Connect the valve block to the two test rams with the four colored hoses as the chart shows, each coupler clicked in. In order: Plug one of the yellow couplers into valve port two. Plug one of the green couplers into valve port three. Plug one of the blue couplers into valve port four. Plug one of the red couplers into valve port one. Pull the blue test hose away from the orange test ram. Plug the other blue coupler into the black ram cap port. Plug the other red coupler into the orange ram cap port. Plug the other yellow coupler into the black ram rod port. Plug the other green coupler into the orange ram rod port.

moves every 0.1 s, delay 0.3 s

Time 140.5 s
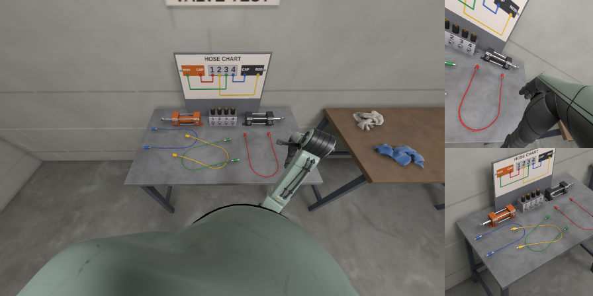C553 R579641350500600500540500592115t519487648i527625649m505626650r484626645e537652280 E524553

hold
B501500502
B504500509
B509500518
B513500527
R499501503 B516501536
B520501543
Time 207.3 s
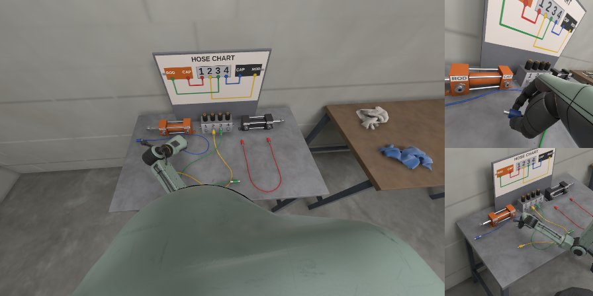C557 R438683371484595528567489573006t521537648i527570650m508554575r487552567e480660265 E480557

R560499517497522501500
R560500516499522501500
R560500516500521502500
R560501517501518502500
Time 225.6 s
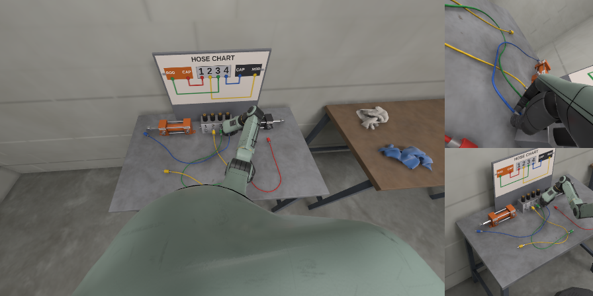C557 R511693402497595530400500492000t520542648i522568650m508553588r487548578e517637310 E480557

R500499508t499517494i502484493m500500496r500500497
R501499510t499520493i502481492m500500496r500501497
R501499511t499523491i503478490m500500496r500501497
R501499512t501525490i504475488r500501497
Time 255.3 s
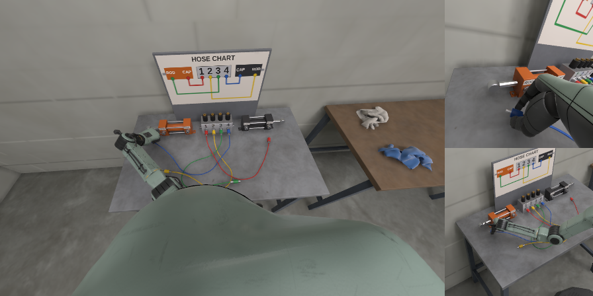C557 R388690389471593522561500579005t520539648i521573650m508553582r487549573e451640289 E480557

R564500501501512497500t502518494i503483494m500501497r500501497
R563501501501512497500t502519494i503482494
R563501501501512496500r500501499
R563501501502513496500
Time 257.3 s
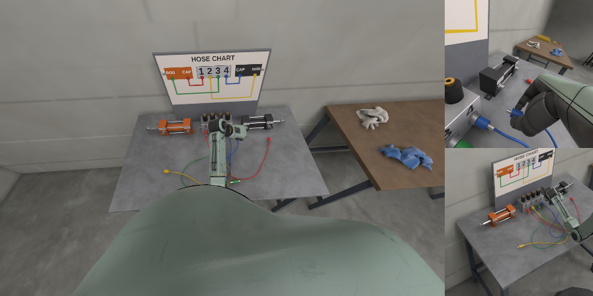C557 R525684393495594532599501512005t519539648i521573650m509554576r487551568e497655284 E480557

R508513516
R501510513
R498507509
R498505506t503517495i503483494
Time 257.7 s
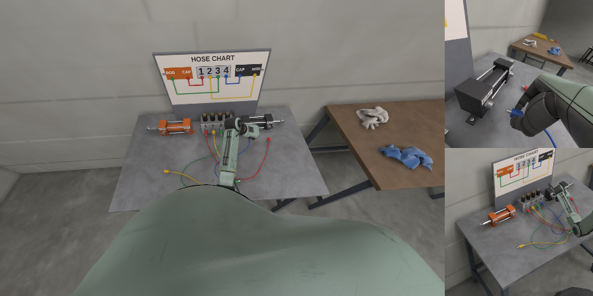C557 R542689399497594533600501508005t519539648i521573650m509554576r487551568e502652290 E480557

R499503504t502511497i501489497
Rt502508498i501492498
hold
hold
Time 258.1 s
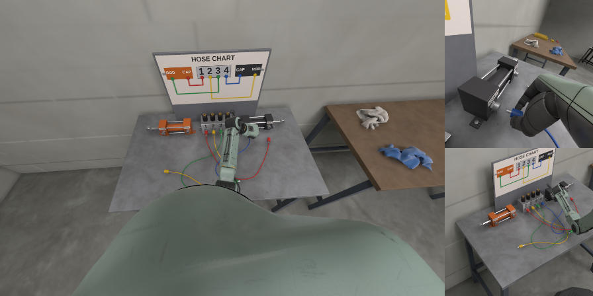C557 R543692403497594533600500508005t520539648i521573650m509554576r487551568e503650293 E480557

Rt500508498
R500499500
R500499502
R499499504500501500500
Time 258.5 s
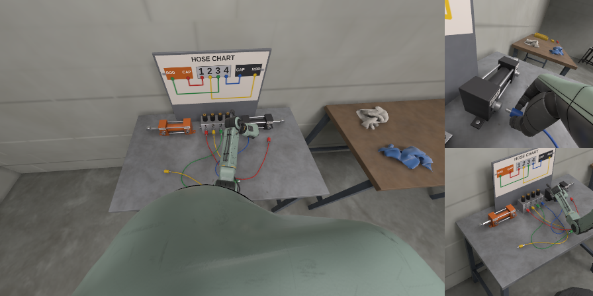C557 R543693404497594533600500508006t521539649i521574650m509554576r487551568e503650293 E480557

R498499505
R498499506501500500500
R499499506
R500499505
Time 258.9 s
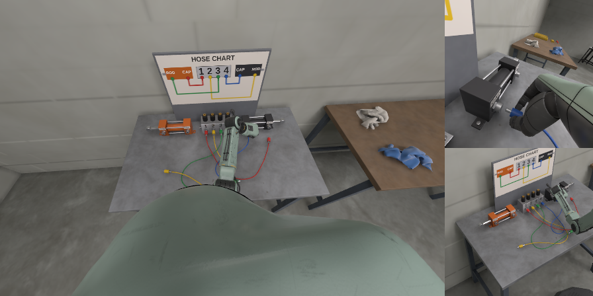C557 R542692405498594533600500507006t521539649i521574650m509554576r487551568e503650294 E480557

R500499505
R499500504
hold
Rt500509497i502490497
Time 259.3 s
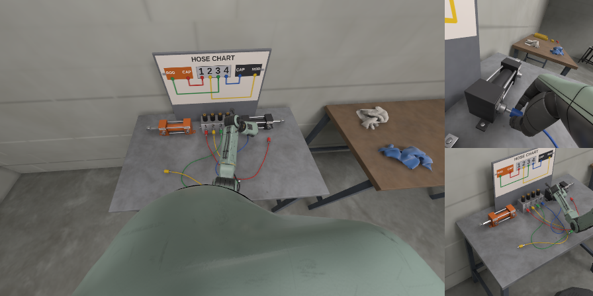C557 R542692407498594534600500507006t521539649i521574650m509554576r487551568e503649296 E480557

Rt500511497i502488496
Rt500513496i502486495
Rt500515496i502484495
R500500501t501520494i503479493
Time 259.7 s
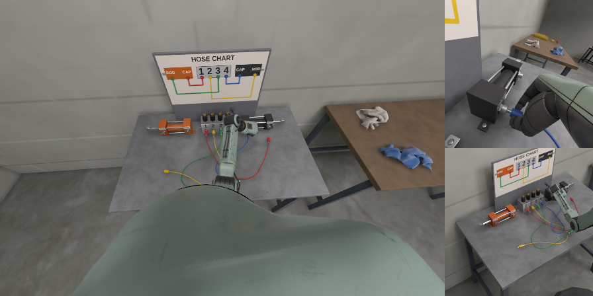C557 R542692408498594534600500507006t520539649i521574650m509554576r487551568e503648297 E480557

R500500503t501523492i504477491
R499499505t502523492i504476491
R498499506
hold
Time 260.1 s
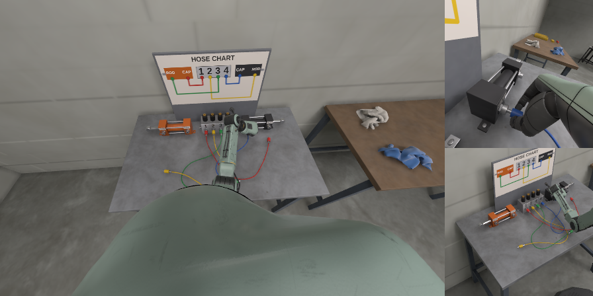C557 R542692408498594534600500507005t520539648i521573650m509554576r487551568e503648297 E480557

R498500504
hold
hold
hold
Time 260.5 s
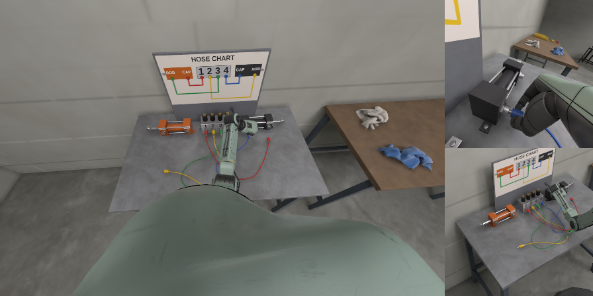C557 R542692409498594534600500507005t519540648i521573650m509554576r487551568e503647299 E480557

Rt502514496i502485495
R499500501t500502499i500497499
R499500500t500499500i500501500
R500500499
Rt500499500
R501500498i500500499
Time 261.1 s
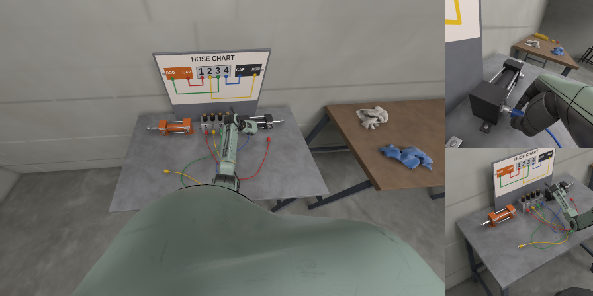C557 R542692409498594534600500507006t519539648i521575650m509554576r487551568e503647299 E480557

R501500496t500496500i499503500
R501501494i499504500
R500501492
R500502490i500501500m500499505r500498504
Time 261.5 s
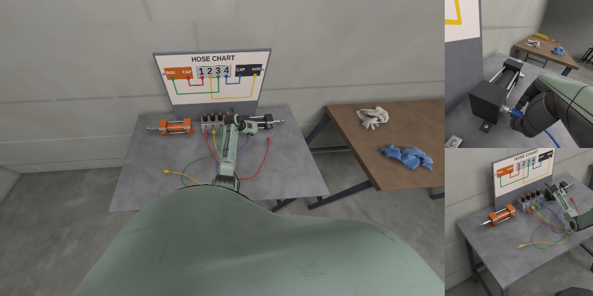C557 R542692408498594534600500507009t519537648i521576650m509554576r487551568e503648297 E480557

R501502491m500499507r500497507
R501501493500499500500t501500500r500497508
Rm500497506r500499507
Rm499498505r500500505
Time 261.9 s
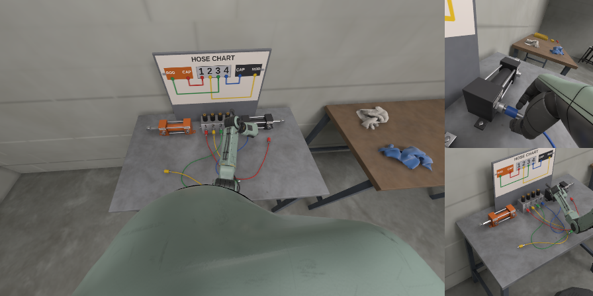C557 R542693405498594534600500507013t519534648i520579650m509553578r487550570e503650295 E480557

Rm499499504
Rr500500502
Rt500501500i500498500m500502504
Rt500504500i500495500m500502503
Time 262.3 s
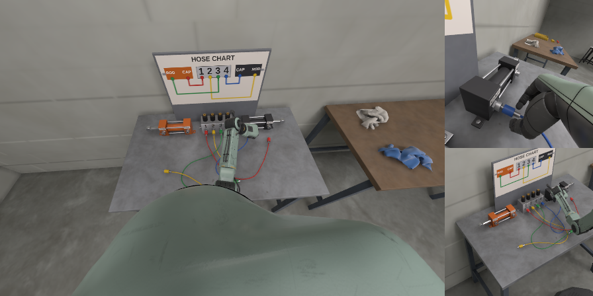C557 R542693404497594534600500508012t519534648i521579650m508551586r487548579e503651293 E480557

Ri500495500
Rt500504500i501494500
Rt500504500i501494500
Ri501494500
Rt500504500i501494500
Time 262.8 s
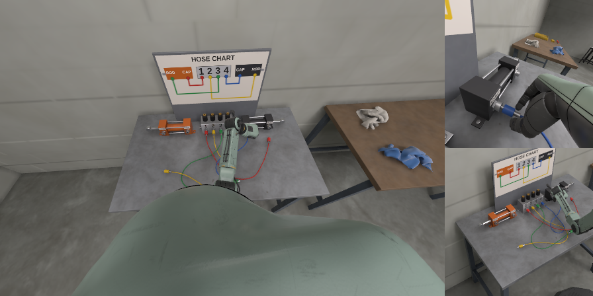C557 R542693404497594534600500508008t519537648i521575650m508552589r487548580e503651293 E480557

Rt500500499i500498499
Rt501509497i502490496m500500498r500500498
Rt502517494i503483493m500500496r500500496
Rt502521493i504479492
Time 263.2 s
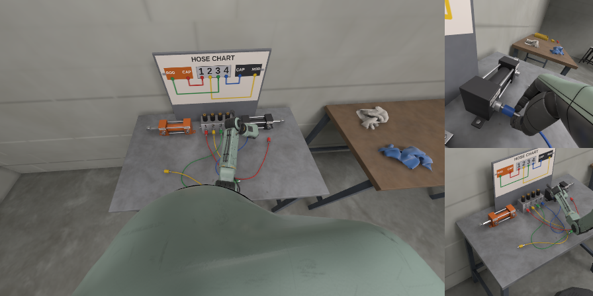C557 R542693404497594534600500508002t520540649i522570651m508553590r487548580e503651293 E480557

R499499503t502522492i504477491m500500496r500500496
R498499506t502524491i504475489m500500496r500500497
R496499508t502524490i503472487m500500496r500500497
R494499510t502525490i503471486m500500496r500501497
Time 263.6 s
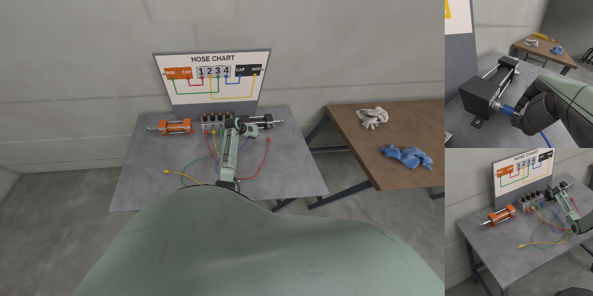C557 R543693404497594534600500508000t521544647i523568650m508553586r487548576e502651293 E480557

R493499511m500500496r500501497
R493498511
R493498512m500500497r500501497
R494499512
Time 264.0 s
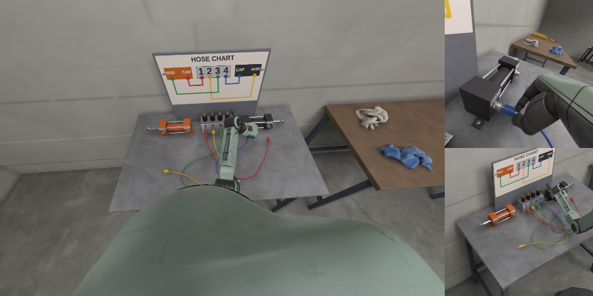C557 R542693405498594533600500507000t519545647i522568650m508553581r487549572e502650295 E480557

Rm500501497r500501498
R494499510r500502498
hold
hold
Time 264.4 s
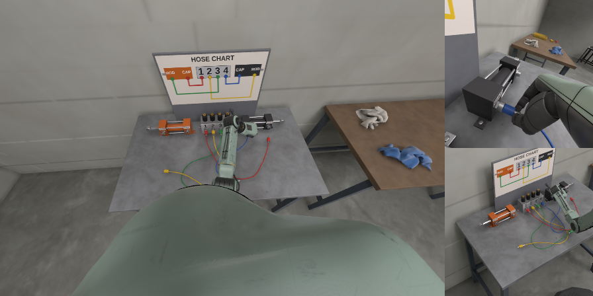C557 R541693406498594533600500506000t519546647i521569650m508553577r487550569e502649297 E480557

R497500506
R499500502
R500500500
R501500498
hold
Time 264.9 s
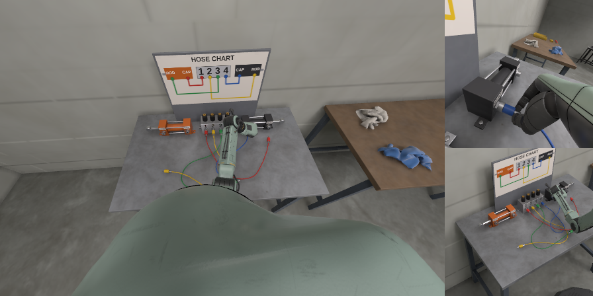C557 R541693406498594533600500507000t519546647i521569650m508554576r487552567e502649296 E480557

R500499499
R501499498
hold
Rt501519492i504478491
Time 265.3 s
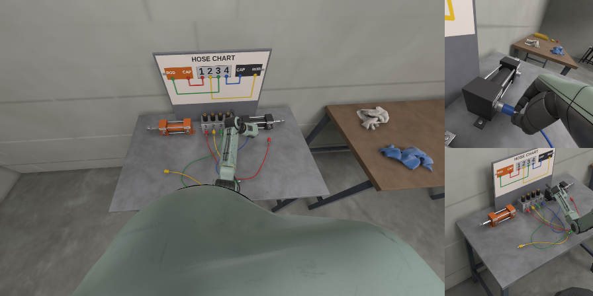C557 R542693405497594534600500508000t521545647i522569650m508554576r487552567e503650294 E480557

Rt500507498i501492498
R500500499t499500500i499500500
R499499501500500500500t498500500i497501500
R499500500t499500499
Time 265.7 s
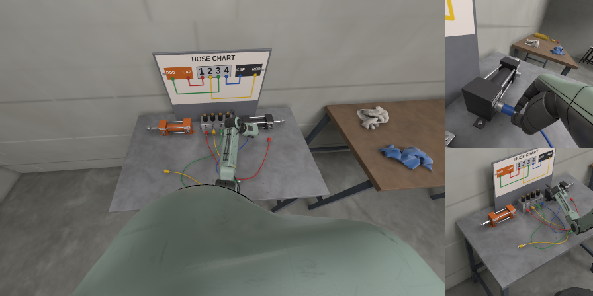C557 R542693404497594534600500508000t521545647i523569650m508554576r487552567e503650293 E480557

Rt500500499i500501499
R500500499t500497499i500502499
Rt499492500i499507499m500499503r500498504
Rt499488501i498511500m500499505r500497507
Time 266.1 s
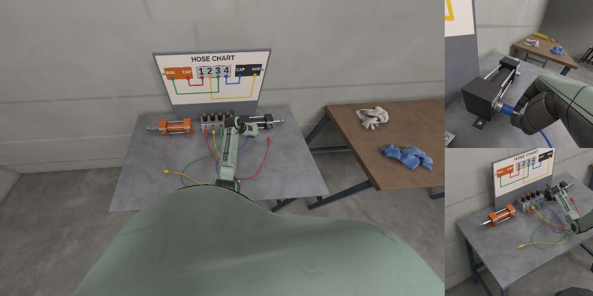C557 R542693405497594534600500508000t521543648i522571651m508554576r487552567e503650294 E480557

Rt499490501i498510500m500499510r500497509
Rr500499507
Rr500500505
Rm500500503r500500503
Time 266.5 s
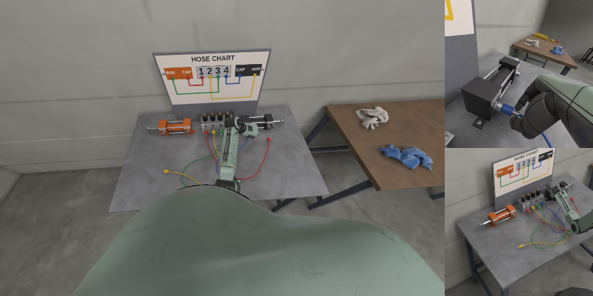C557 R542693404497594534600500508010t520536647i521577650m508553578r487550571e503650294 E480557

Rm500500503
Rr500500501
Rm500500502r500500501
R500499499
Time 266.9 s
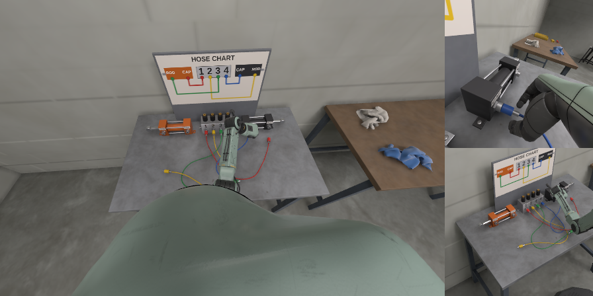C557 R542693404497594534600500508018t520530648i520583650m508552587r487549579e503650294 E480557

R500492496m500500501
R503484492
R514477485500499499500
R528474479500498498500
R544483477500497497500
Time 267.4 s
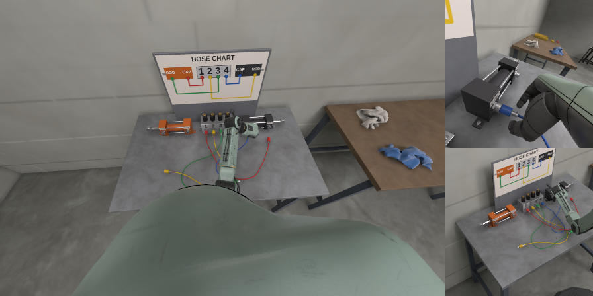C557 R543689403497594534600500508018t520530648i520583650m508552589r487549580e503651292 E480557

R556496478499496496500
R555506482500495500500
R547511487502496505500
R531513493502498504500
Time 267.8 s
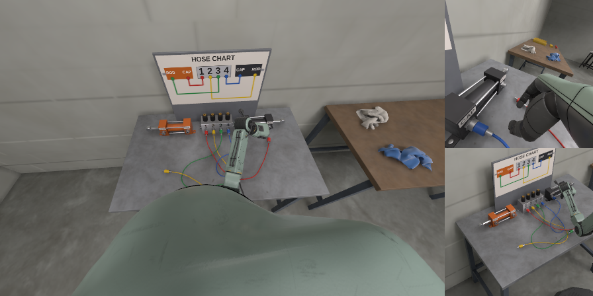C557 R561682393500594534599496513019t520530648i520583650m508552589r487549580e508653287 E480557

R516512498
R505508500
hold
hold
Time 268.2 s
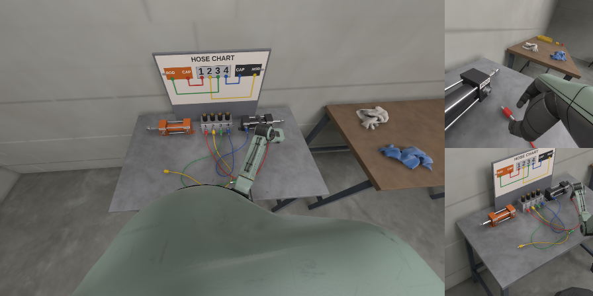C557 R575687390493593535599501517018t520530648i520583650m508552589r487549580e514653284 E480557

R500500500500500500500
R500500501
R502503504500503500500
R503506506500508500500
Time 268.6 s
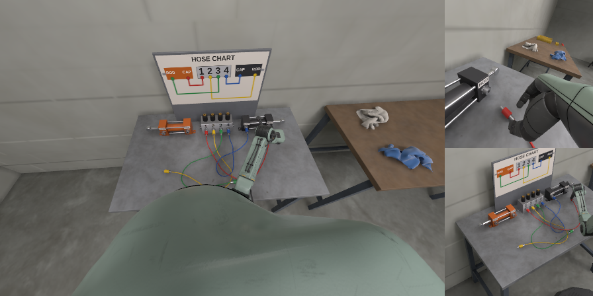C557 R576688390494593535599500517018t520530648i520583650m508552589r487549580e514653284 E480557

R504509508500513500500
R504510509500518499500
R503513509499520499500
R502514508499518500500
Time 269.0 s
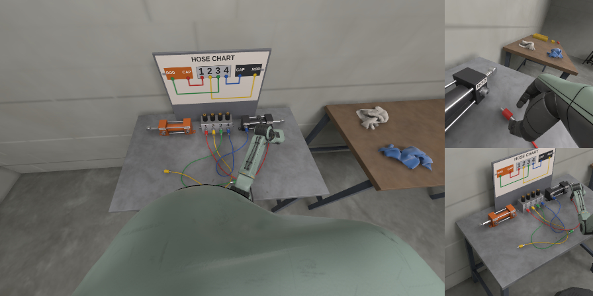C557 R577690392497593536600501508018t520530648i520583650m508552589r487549580e515652286 E480557

R501515507500511500500
R501516506500505500500
R501513504
R500507503
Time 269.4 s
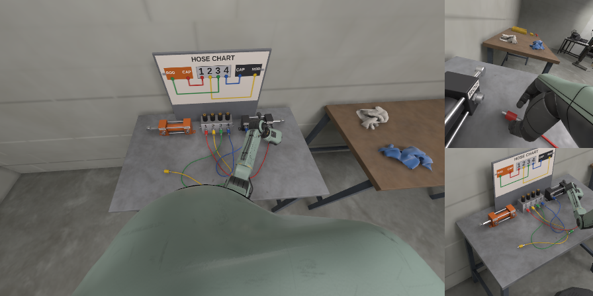C557 R579697396507593535598500480018t520530648i520583650m508552589r487549580e515647297 E480557

R500503501
hold
hold
hold
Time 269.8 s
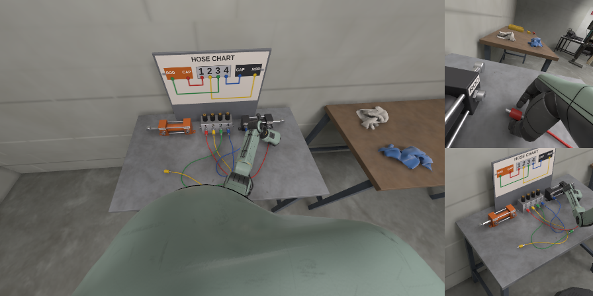C557 R579701397507594535598500479018t520530648i520583650m508552589r487549580e515645299 E480557

Rt500503500i500496500
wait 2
Rt499502500i500496500
Rt499502501
Ri501496500
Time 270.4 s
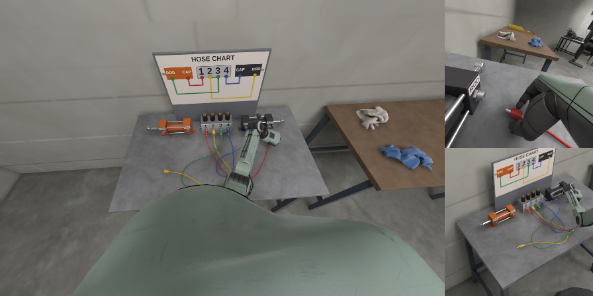C557 R579701397507594535598500479015t520532648i520581650m508552589r487549580e515645299 E480557

Rt500503500i500496500
Rt500505500i500496500
Rt500505500i500496500
Rt500501500i500498500
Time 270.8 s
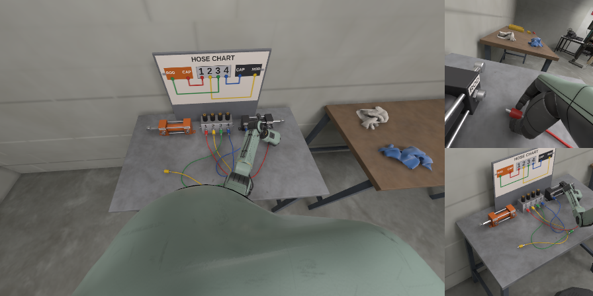C557 R579701397507594535598500479011t519534649i521576650m508552589r487549580e515645299 E480557

Rt501506498i501494498m500500499r500500499
Rt501513496i502487496m500500496r500500496
Rt502519494i503482494
R500498500m500500496r500500496
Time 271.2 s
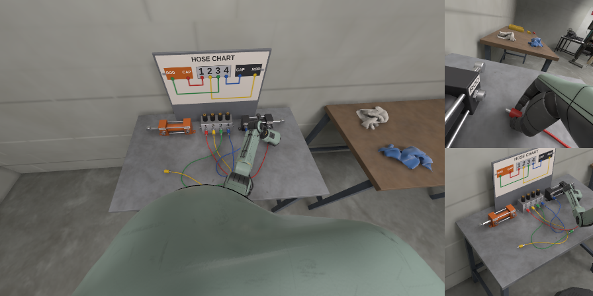C557 R579701397507594535598500479007t519537649i521574650m508552589r487549580e515645299 E480557

R500491500t502519494i503483494m500500496r500500497
R498482500i503483494m500500496r500500497
R490470499m500500496r500500497
R478463498m500500496r500501497
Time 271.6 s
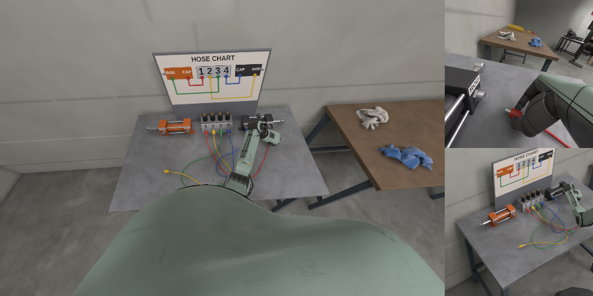C557 R579701397507594535598500479005t519538648i521572650m508552585r487549576e515646299 E480557

R460470497499498499500
R444482495499497499500m500500497r500501497
R436492494499496499500
R434497495498496498500t504518494m500501498r500501497
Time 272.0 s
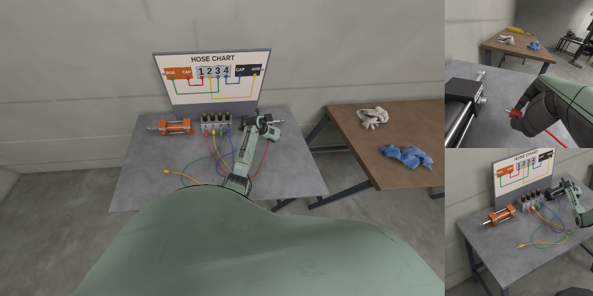C557 R574689397507593535598500479005t519539648i522572650m508553580r487549572e513647298 E480557

R435500495498496499500
R435501495499495500500
R435501494500495501500
R435500494500495502500
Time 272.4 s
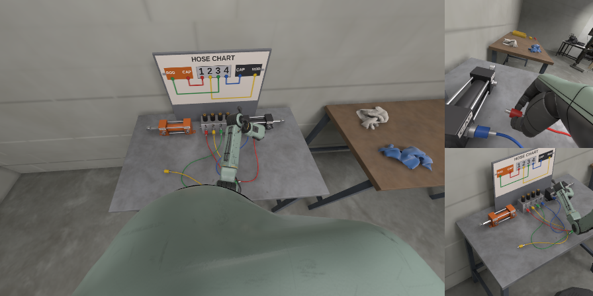C557 R544683394508594534599497485005t519539648i522572650m508553577r487550568e500652291 E480557

R435500494499495502500
R435501494499494503500
R435500494500494503500
R435500494500495502500
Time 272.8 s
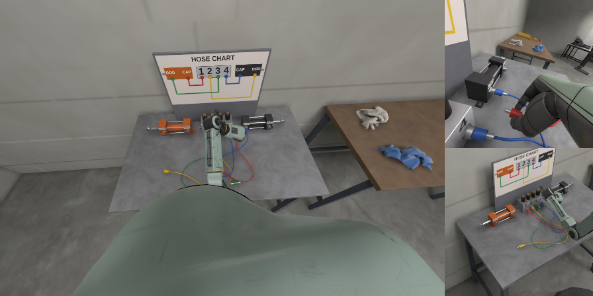C557 R515683391505594534600498493005t519539648i522572650m508554577r487551567e490654287 E480557

R435500495499495501500
R435500495499495501500
R435500495499495501500
R435501496499496500500
